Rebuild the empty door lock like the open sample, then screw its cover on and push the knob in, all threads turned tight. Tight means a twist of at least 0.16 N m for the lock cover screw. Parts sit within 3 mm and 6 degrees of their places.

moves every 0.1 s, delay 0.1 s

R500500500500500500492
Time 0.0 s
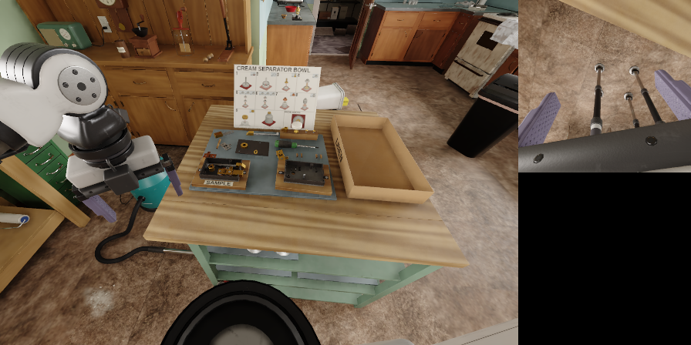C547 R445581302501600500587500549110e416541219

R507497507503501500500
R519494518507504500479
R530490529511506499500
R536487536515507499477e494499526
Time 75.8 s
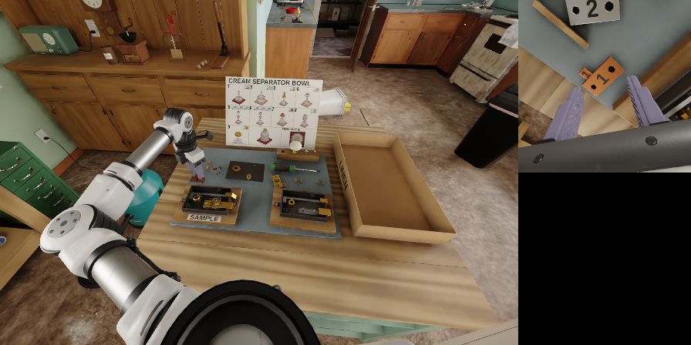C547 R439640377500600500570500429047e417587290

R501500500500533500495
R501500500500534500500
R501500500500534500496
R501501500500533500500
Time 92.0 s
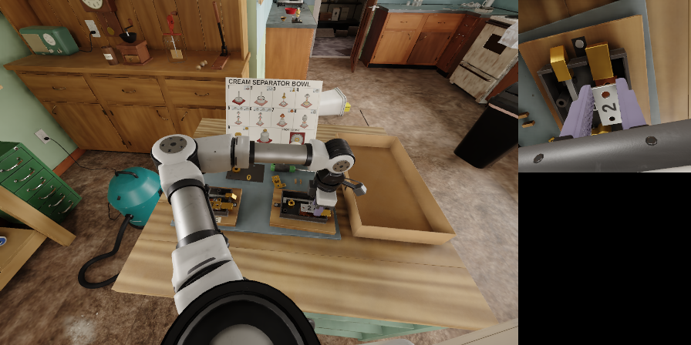C547 R545638335500600500485500401027e455573326

R500504500
R500505500
R500505500
R500505500
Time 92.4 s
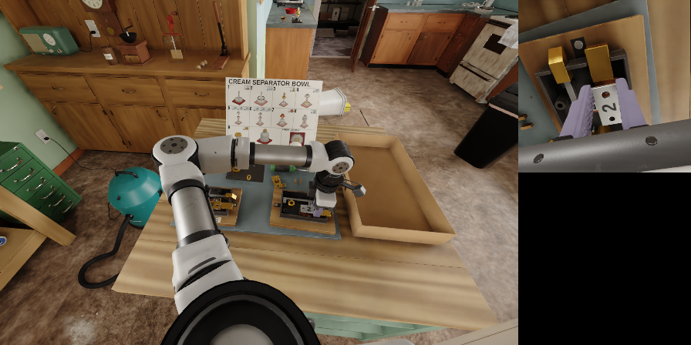C547 R545640335500600500485500401027e455574326

R500505500
R500505500
R500504500
R500503500
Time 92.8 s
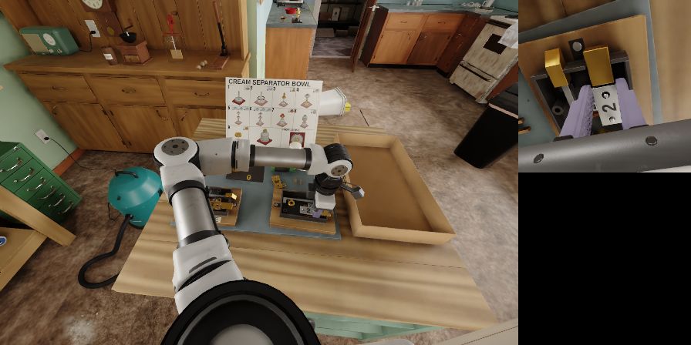C547 R545642335500600500485500401027e455575326

hold
R500501500
hold
R500501500500499500510
R500501500500499500503
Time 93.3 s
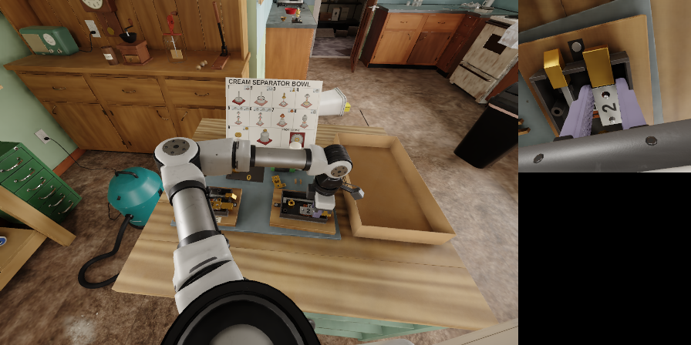C547 R545642335500600500485500401027e456575326

R500501500500500500500
R500501501
hold
hold
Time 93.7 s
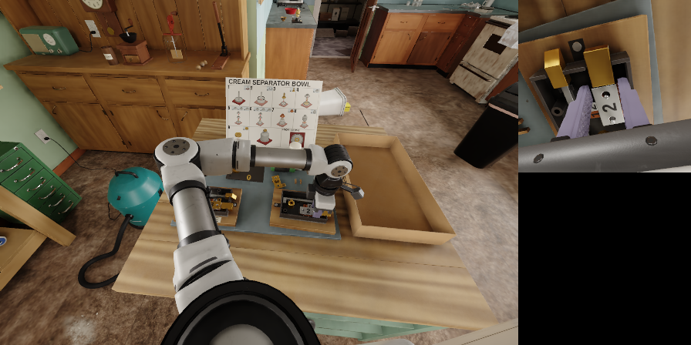C547 R545642335500600500486500401037e456575326

hold
R500497500
R500492501
R500483502
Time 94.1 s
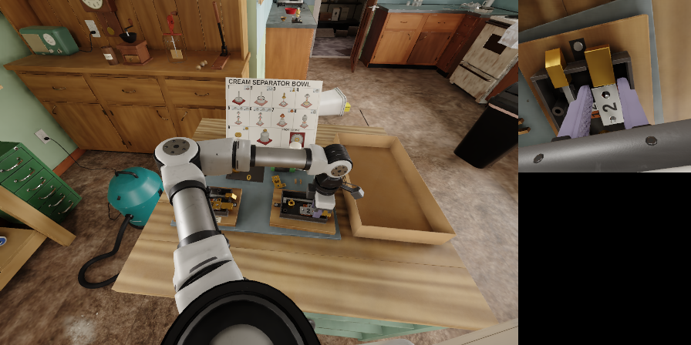C547 R545642335500600500486500401030e456575326

R499477505501501500503
R494480512508508498500
R489487520515515496507
R485491525520519496500
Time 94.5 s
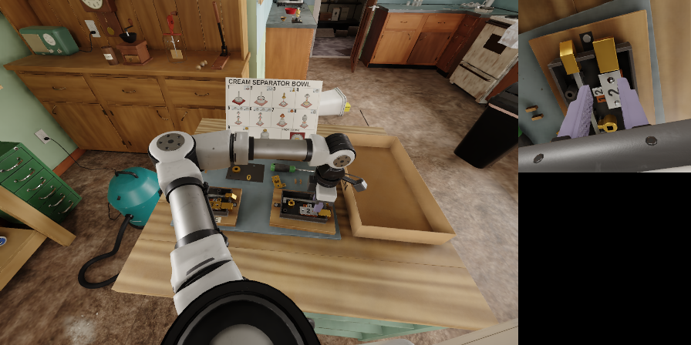C547 R544634338501600505481505402030e454571325

R483494528523521498510
R481495530524523501500
R480496531522524504500
R477498531516525509500
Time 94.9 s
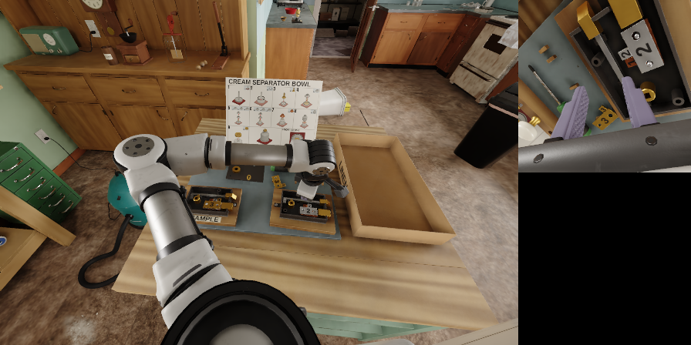C547 R537631349511593534453535419040e442567317

R474501531509526515500
R473504530500526520500
R474508527493524523503
R476514523489522522500e515490510
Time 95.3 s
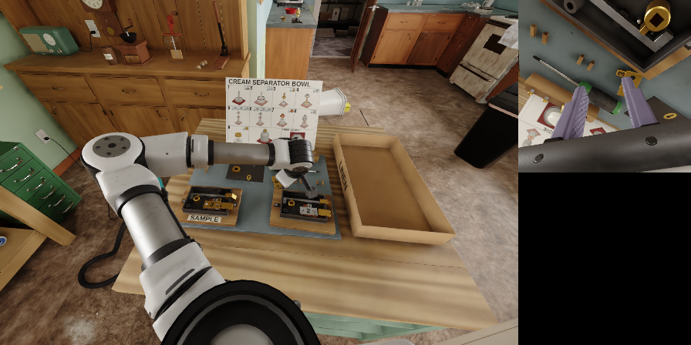C547 R527632363509590543420532449040e437561312

R478519520488520519500
R485523513492513513500
R493524506496506507500
R498516502
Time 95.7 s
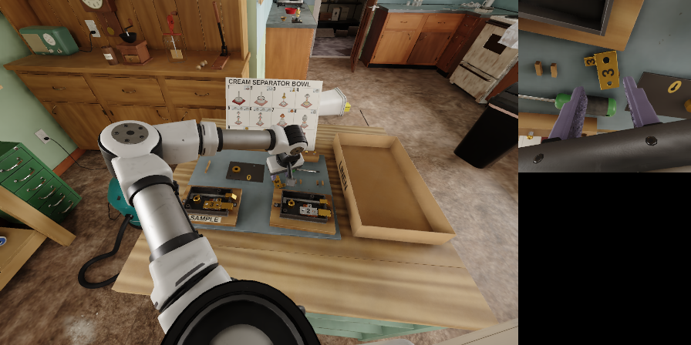C547 R518639371493595529404502471043e443559316

R499506500500501500500
R500500500
R500499500500500500500
R500500500499500500500
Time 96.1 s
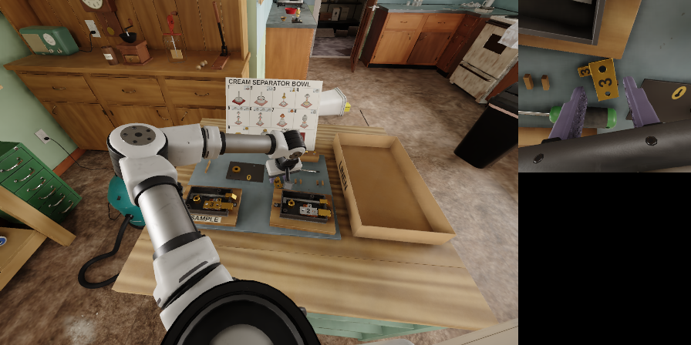C547 R517643372492596528404500473043e444561317

R499502500495503499500
R498505501491505497500
R498510502493504498500
R499514503
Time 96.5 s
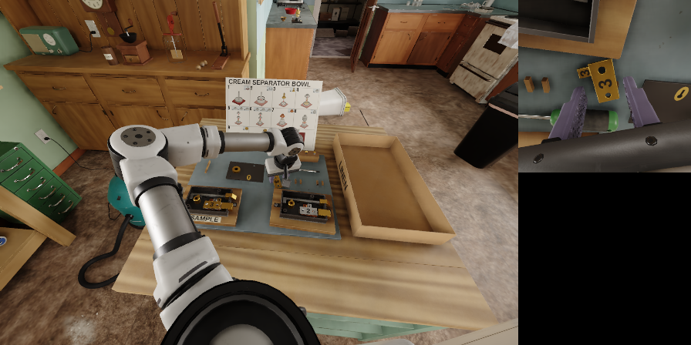C547 R517644372495597522403500477043e443563317

R500512502
R499506501
hold
hold
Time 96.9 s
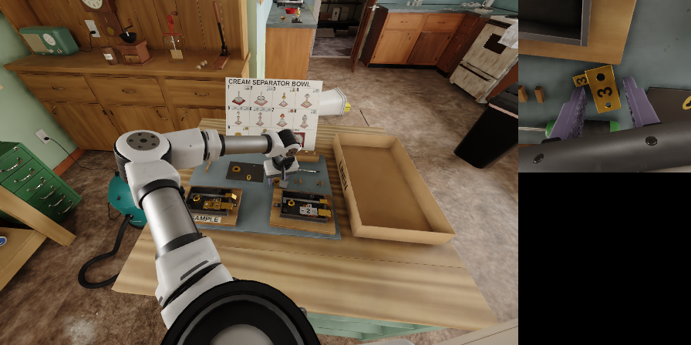C547 R516649373496598519402500479043e444565318

R501500500500500500460
R500500500500500500460
R500500500500500500460
R500500500500500500467
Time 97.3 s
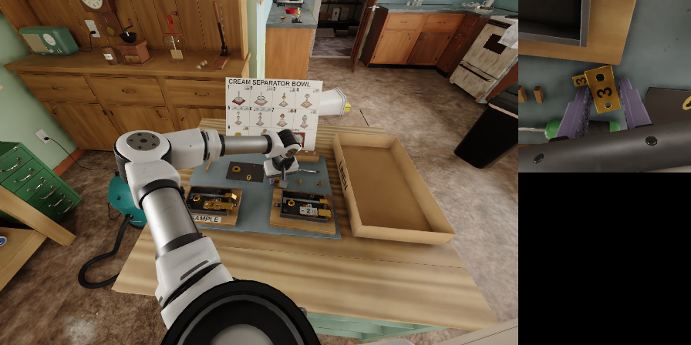C547 R516649373496598519402500478028e444565318

hold
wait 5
R501493500499500500500
R504488500497500499500
R512490500492500498500
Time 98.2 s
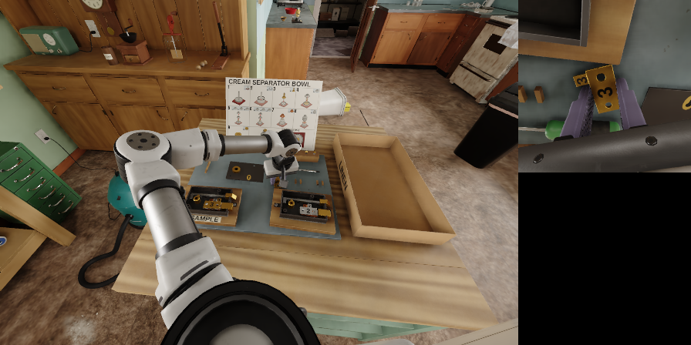C547 R517648373496598519402500478027e444565318

R520497499488500497500
R521503498488500497500
R516507498491500498500
R508510499495500499500
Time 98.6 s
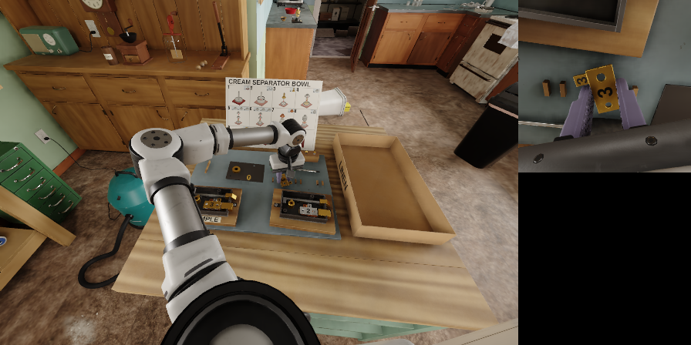C547 R523646372499600504402500478027e449567322

R502512500498500500510
R500508500500500500508
hold
hold
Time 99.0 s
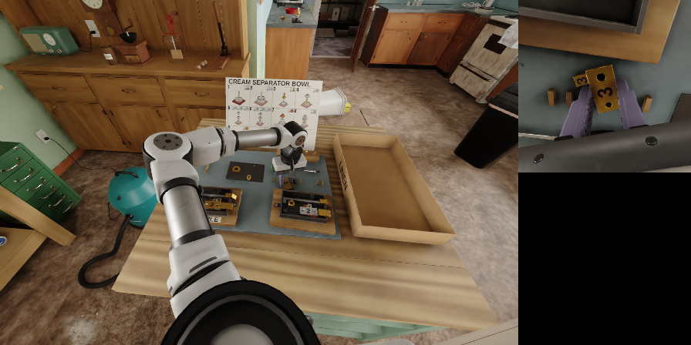C547 R525650372500600500402500478031e452570324

hold
hold
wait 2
R500502501
R500503501500499500465
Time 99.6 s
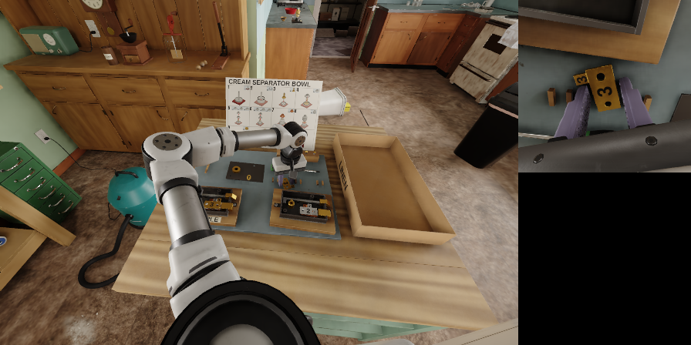C547 R525650372500600500402500478035e452570324

R500503501
hold
hold
hold
